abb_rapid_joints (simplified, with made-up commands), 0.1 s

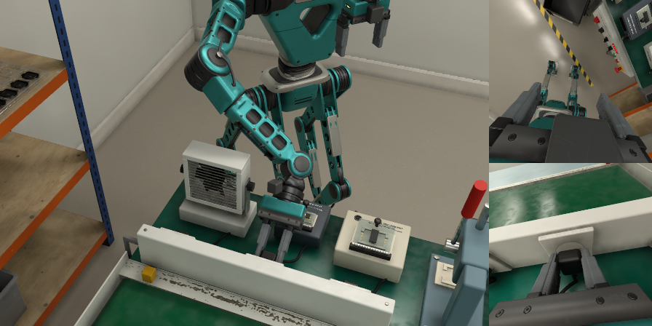R joints 86 39 -123 75 -151 65 117, 629 -402 817, 60 -60 -53, -71 -71 0, 36. L joints 116 9 -84 95 -64 98 -91, 344 -36 1094, 0 0 -100, 0 -100 0, 94. Torso joints 153. Camera 1281 -762 1741, -68 31 -66, 41 91 1
T_ROB_R: MoveAbsJ [85.8,38.9,-122.5,75.5,-150.7,65.4,117.1], v10, fine, tool0;
T_ROB_R: g_MoveTo 35.8;
T_ROB_L: MoveAbsJ [115.8,9.0,-83.6,94.7,-63.5,97.6,-90.9], v10, fine, tool0;
T_ROB_L: g_MoveTo 94.0;
Set_torso [152.8];

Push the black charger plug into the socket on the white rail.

T_ROB_R: MoveAbsJ [85.1,38.5,-122.5,74.2,-150.4,64.6,116.9], v60, fine, tool0;
T_ROB_R: g_MoveTo 34.0;
T_ROB_L: MoveAbsJ [115.7,8.8,-83.6,94.4,-63.6,97.6,-91.1], v20, fine, tool0;
